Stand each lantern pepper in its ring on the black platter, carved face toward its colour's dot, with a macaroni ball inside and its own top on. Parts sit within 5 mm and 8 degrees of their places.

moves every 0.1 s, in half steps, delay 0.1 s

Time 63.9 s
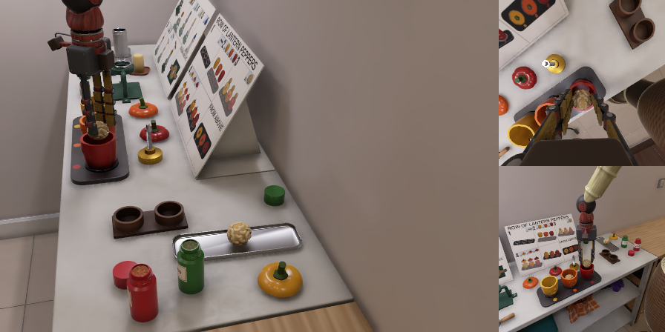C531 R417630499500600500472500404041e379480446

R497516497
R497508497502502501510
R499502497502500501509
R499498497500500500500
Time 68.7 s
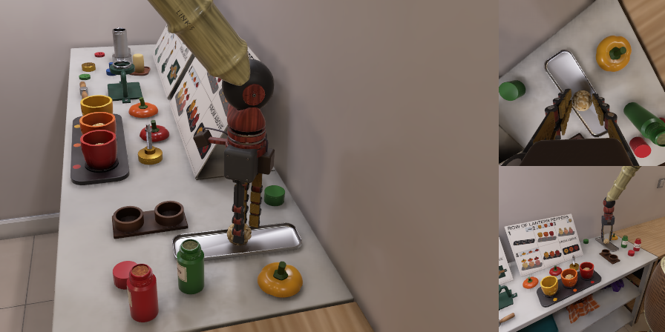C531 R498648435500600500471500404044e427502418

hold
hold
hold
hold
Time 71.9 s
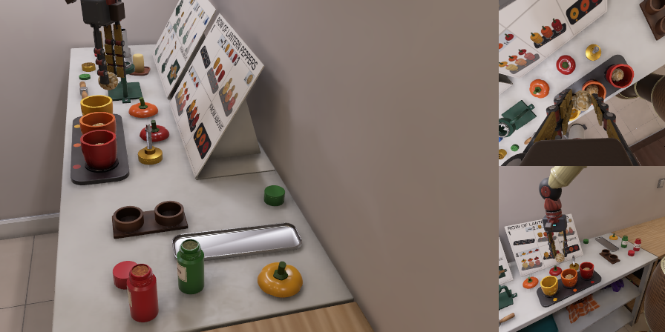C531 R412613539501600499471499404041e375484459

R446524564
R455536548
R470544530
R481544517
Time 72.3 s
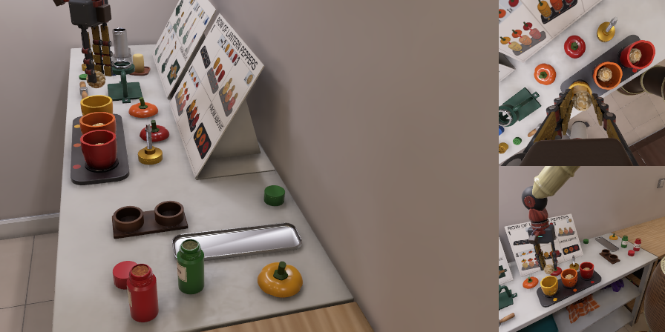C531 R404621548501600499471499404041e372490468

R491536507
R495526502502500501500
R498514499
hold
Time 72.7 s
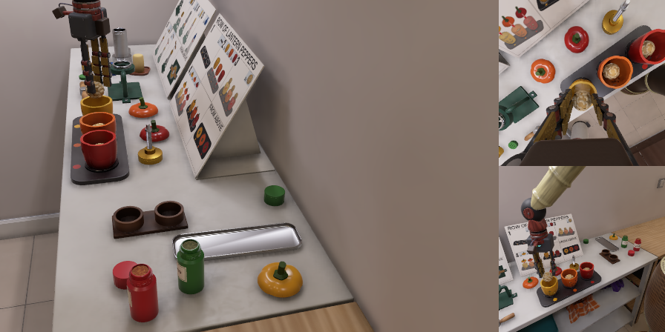C531 R403628550500600500471500404041e373493471

R499498497
hold
hold
R499508497
R499520497
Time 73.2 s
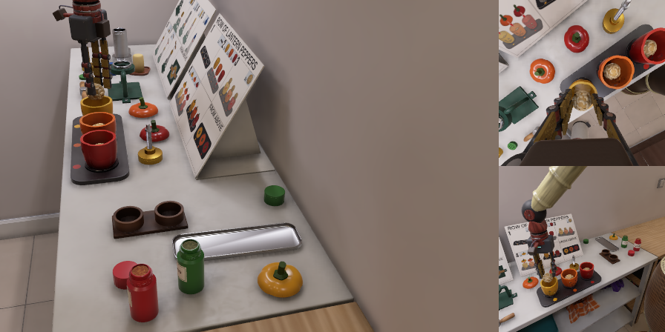C531 R403629550500600500471500404041e373494472

R499528496
R499522497
R498516495
R497510497502500501510
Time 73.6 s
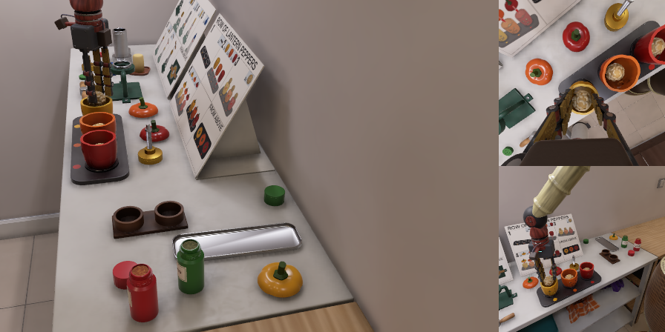C531 R403634550500600500471500404041e374497474

R497504497502500501509
R499498497
hold
hold
hold
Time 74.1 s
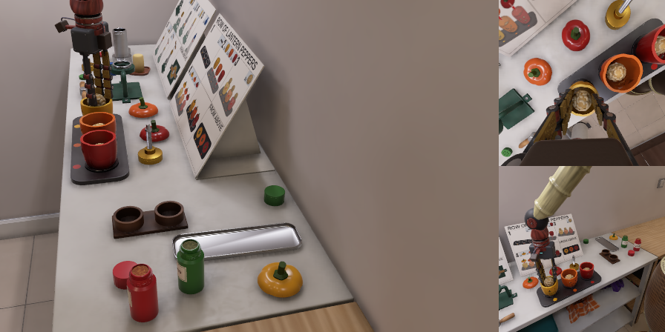C531 R403635550500600500471500404041e374497474

hold
hold
hold
hold
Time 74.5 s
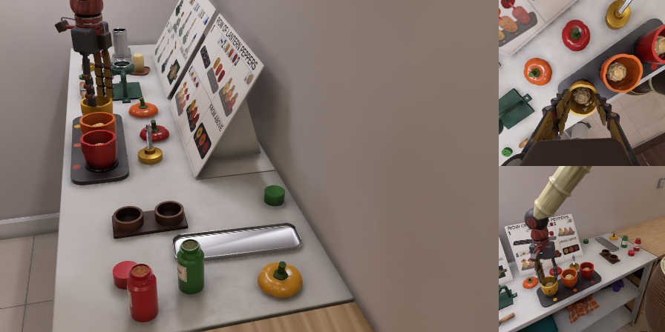C531 R403635550500600500471500404051e374497474

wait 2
R503486503500500500540
R511476510500500500540
R524476528501500498540
R536488542500500500540
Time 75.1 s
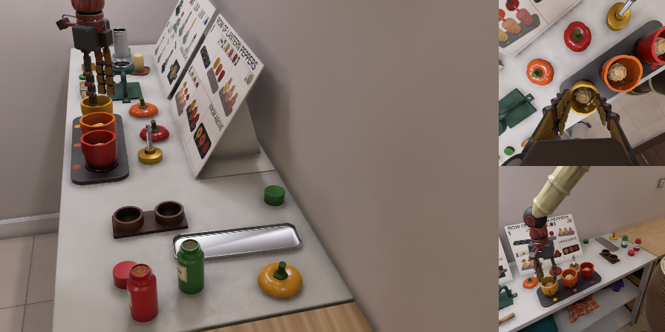C531 R406632552500600500471500404051e375497475

R550500562500500500540
R559510572500500500540
R558514569501500498535
R550514562
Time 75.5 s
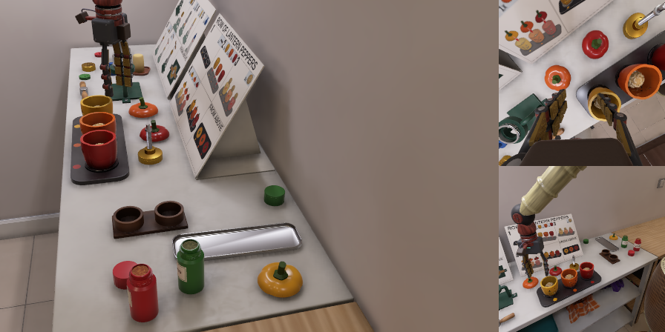C531 R417634567500600499471499404080e382510484

R540516548
R532516537
R521518524
R512516515
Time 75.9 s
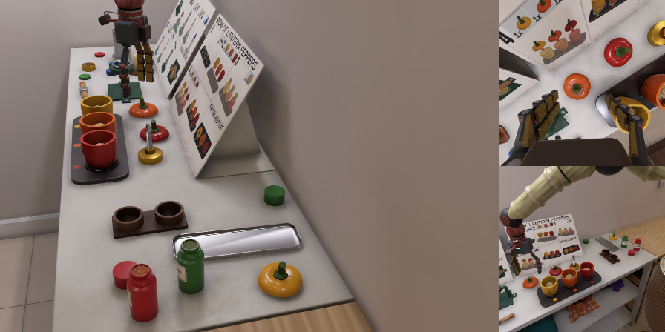C531 R425638576500600499471499404097e386521490

R503510503
R501502498
hold
Re505514515
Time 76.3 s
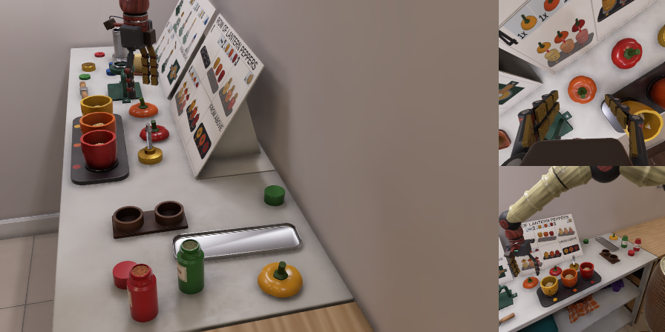C531 R425640577500600500471500404097e386522490

hold
hold
R499520497
R499544496
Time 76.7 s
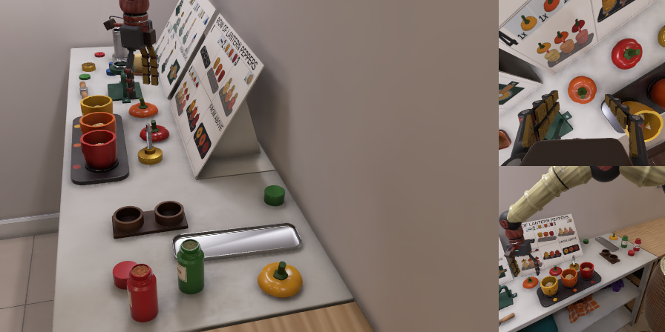C531 R426640577500600500471500404097e386523491

R500558494
R501550496500500500492
R499538496
R497526497
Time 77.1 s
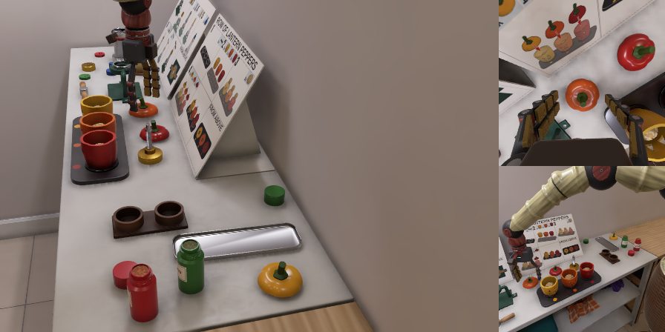C531 R426652576500600499471499404097e388530493

R497510497
hold
hold
R499494497502500501484
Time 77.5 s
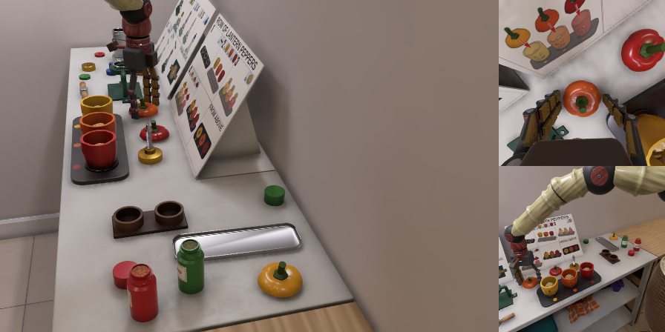C531 R426655576500600500471500404089e388531493

R499496497
hold
hold
hold
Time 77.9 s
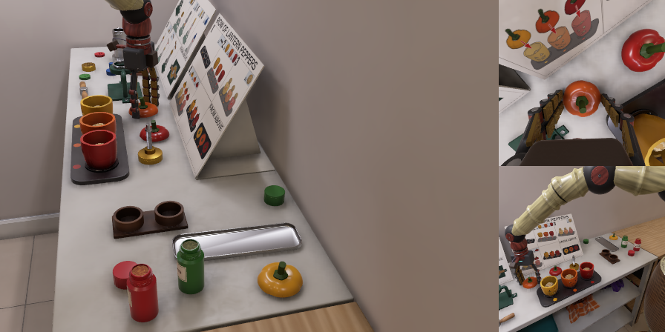C531 R426655576500600500471500404080e388531493

hold
hold
hold
R498472495500494500500
R496446492500486500500
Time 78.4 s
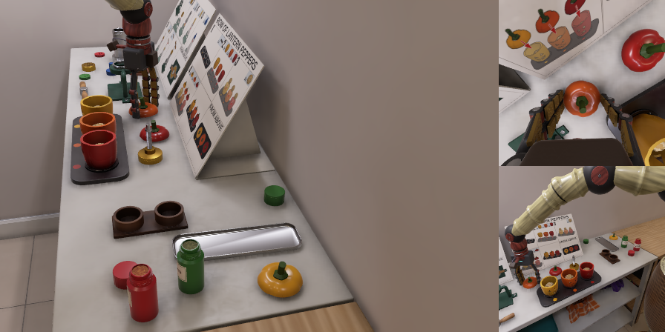C531 R426654576500600500473500404078e388530493

R491420482501468498500
R486416463498448499500
R480418442498436499500
R474428425498430499500
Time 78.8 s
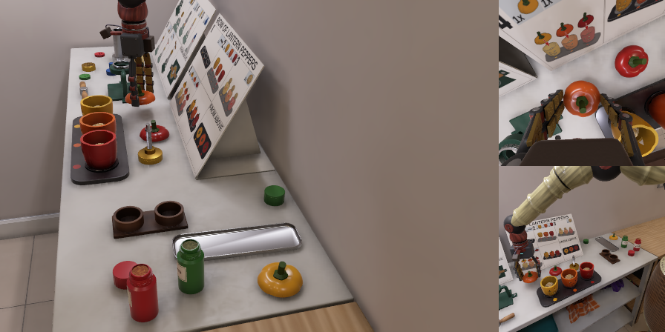C531 R423638570501600501505501400078e385514486

R467444408497428501500
R464456398497428501500
R462468391497430501500
R462476391498430499500
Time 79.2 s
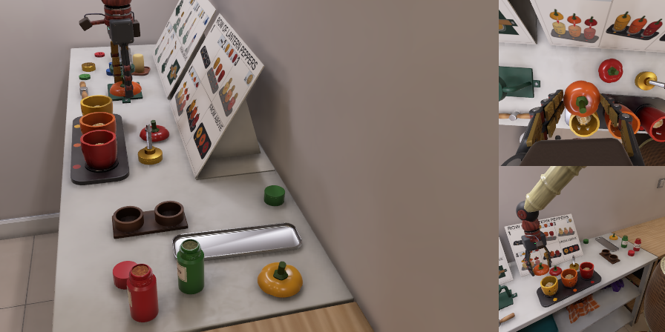C531 R416629550500600501554501416078e380496472

R465486396498428499500
R468494406496428501500
R473506420496430501500
R479516440497432501500
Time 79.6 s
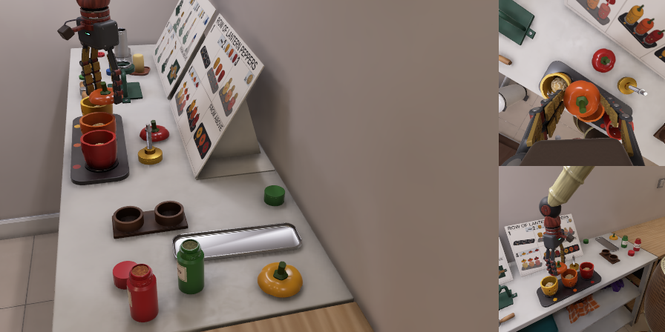C531 R410628532500600501586500448078e376487461

R486522461498444499500
R491522478498460499500
R495514490500480500500
R498506495
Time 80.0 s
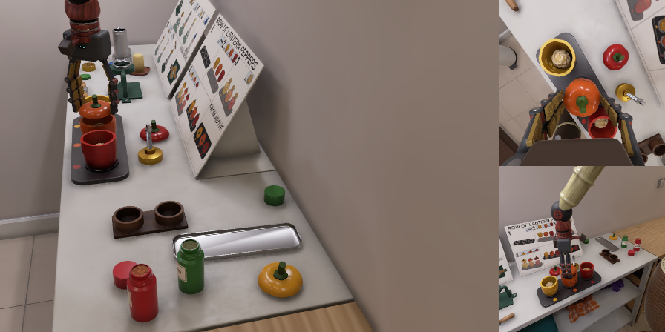C531 R408633526500600500598500482078e375487461

hold
R497496497500500500500
hold
R499496497
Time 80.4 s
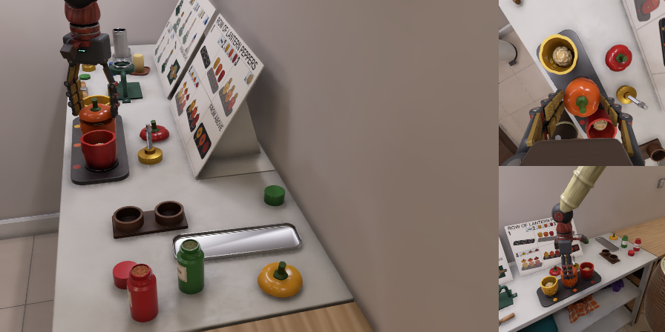C531 R408633525500600500599500483078e376487461

R499498497
R499504497
R499512497
R499514497
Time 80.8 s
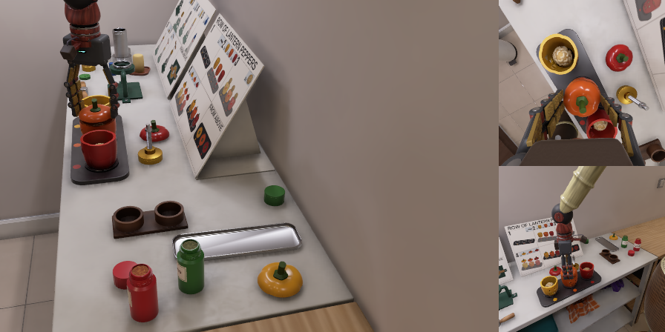C531 R408635525500600500598500483078e376488461

R499510497500500500513
R499502497
hold
hold
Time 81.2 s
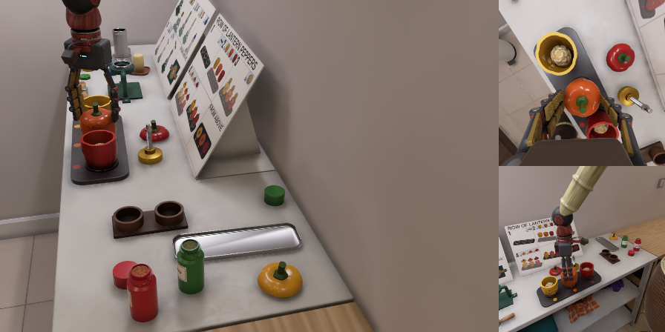C531 R408636525500600500598500483078e376489462

hold
hold
hold
hold
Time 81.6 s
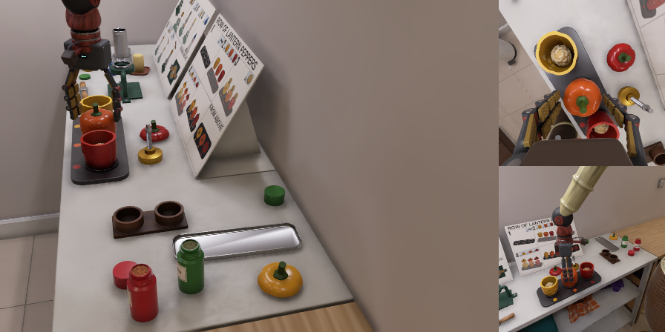C531 R408637525500600500599500483091e376489462

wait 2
R501472498
R504448501
R514436507503502499500
R526446511
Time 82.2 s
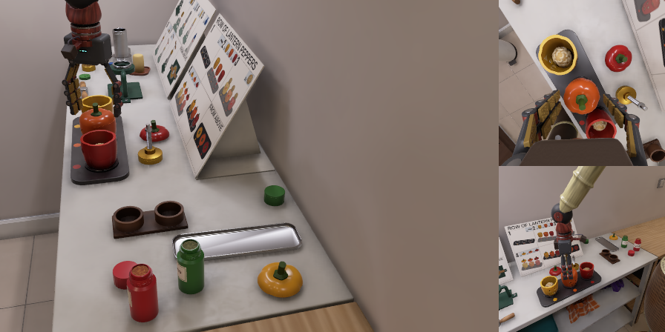C531 R409630526500600500598500483091e375485459

R547458523500504500500
R565476532498506499500
R583496542500508500500
R590512547500508500500
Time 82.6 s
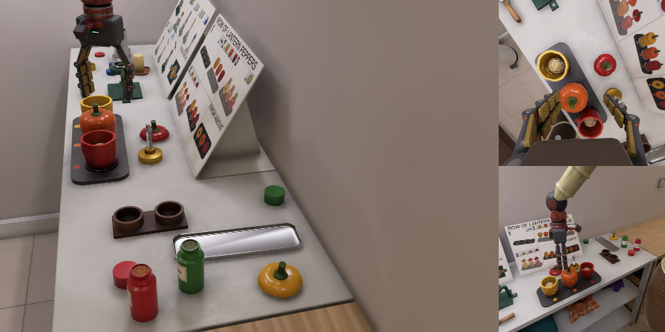C531 R420623532500600500598500479091e381488462

R581530541500508500500
R566540534501508498500
R545548522
R528548512503504497500
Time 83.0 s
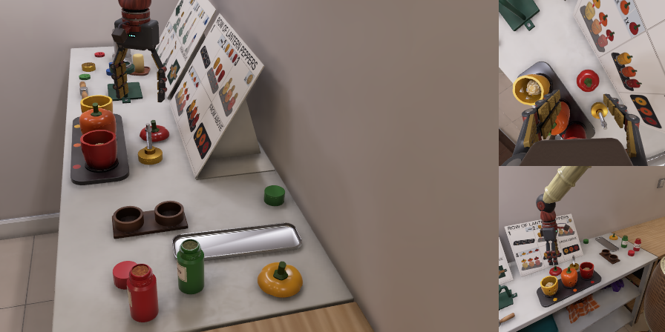C531 R436631541499600499596501474091e391500470

R512542502503504499500
R503530499
R500516500
R498506499501500498500
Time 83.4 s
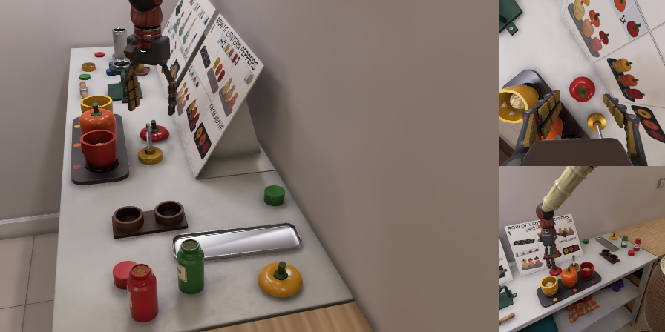C531 R439639542499600500596501472091e393505472

hold
hold
hold
R499522497
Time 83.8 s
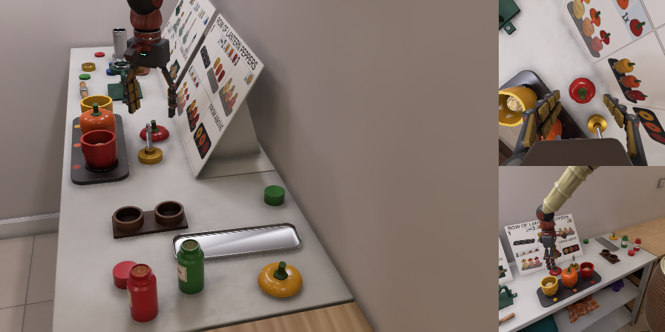C531 R439640542500600500596500472091e393505472

R499546497
R499560496
R501552498501500498492
R499540496
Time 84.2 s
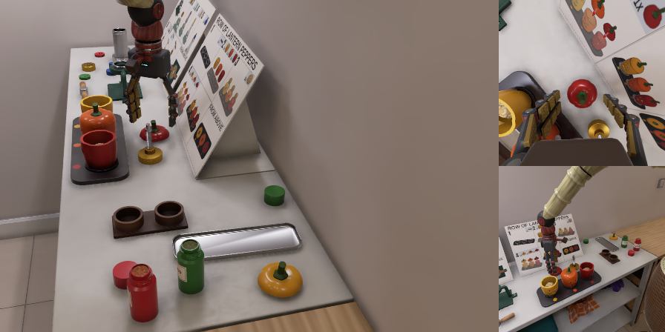C531 R439651542500600500596500472091e395511476

R497524497
R499508497502500501500
hold
R499496497
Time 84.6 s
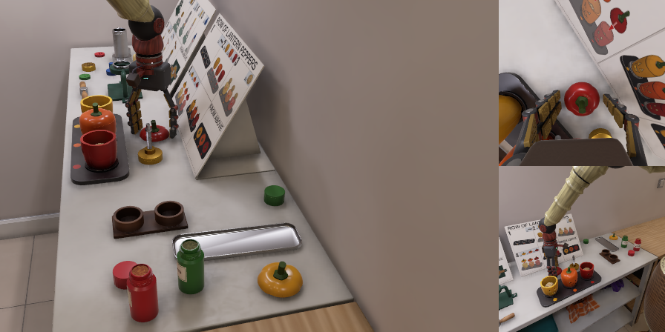C531 R439655542500600500596500472083e396514476

R498496499500500500484
hold
Re507502511
hold
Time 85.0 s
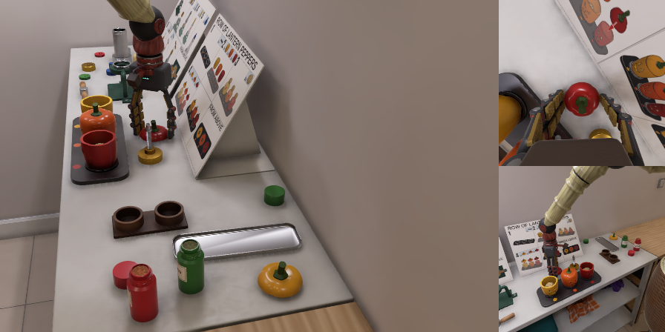C531 R439655542500600500596500472076e396514477

hold
hold
hold
hold
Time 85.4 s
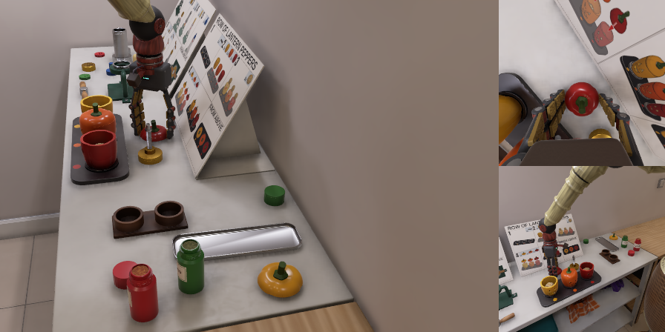C531 R439655542500600500596500472072e396513477

R498474495
R496448494
R495420490
R488408481
R482406468
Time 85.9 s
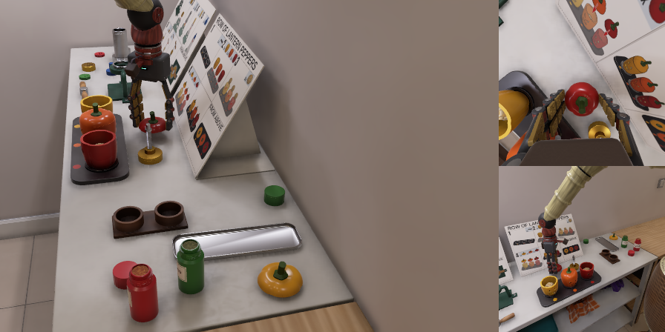C531 R438644541500600501596500472072e393504472

R474414455
R464428439498494499500
R458438428498488499500
R451454417499482502500
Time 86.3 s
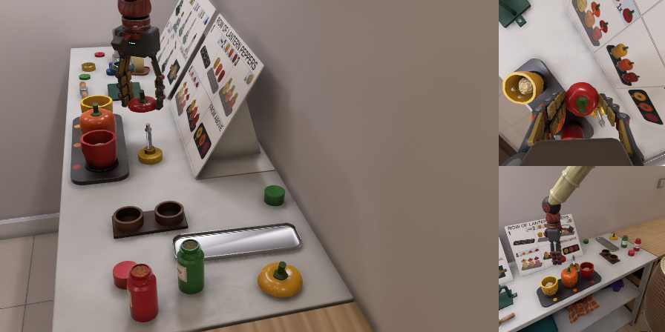C531 R433628531501600501597499474072e386489460

R447466409499476502500
R448482407497470501500
R450490412497466501500
R455506425497466501500
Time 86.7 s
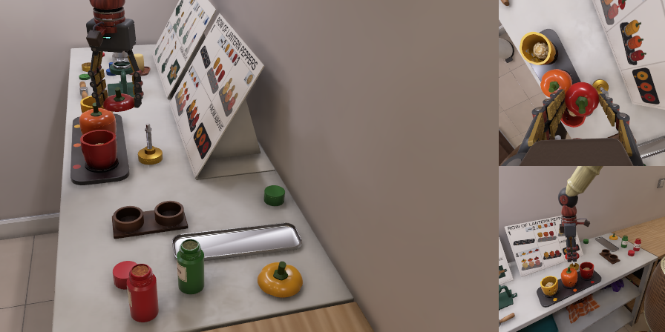C531 R422622513501600501600499493072e378479448

R463518438498468499500
R474530455498472499500
R483534471500478500500
R491532482499486502500
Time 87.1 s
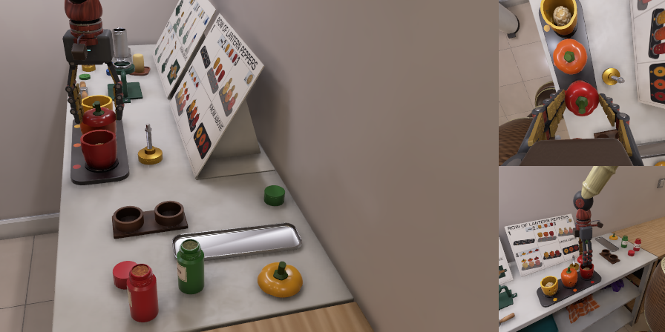C531 R415627502501600501599499515072e377478445

R495524490500492500500
R498512495500496500500
R495504496
R497498497
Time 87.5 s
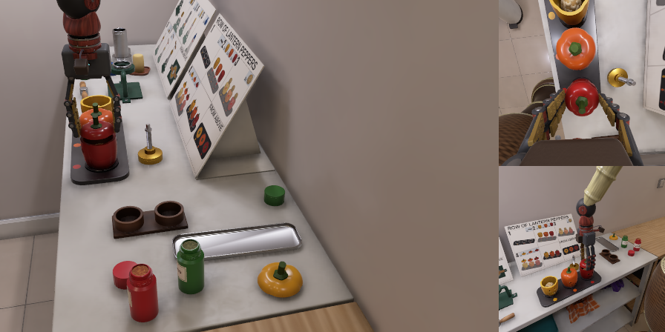C531 R415632500500600500598500520072e378480447

hold
hold
hold
R501506498
R501514498
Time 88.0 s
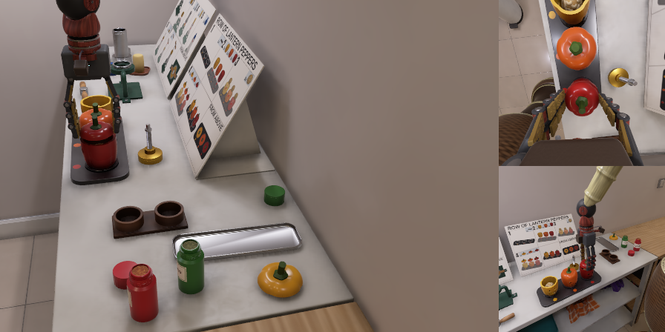C531 R415633500500600500598500520072e378480447

R499514497
R498508499500500500512
R499502497
hold
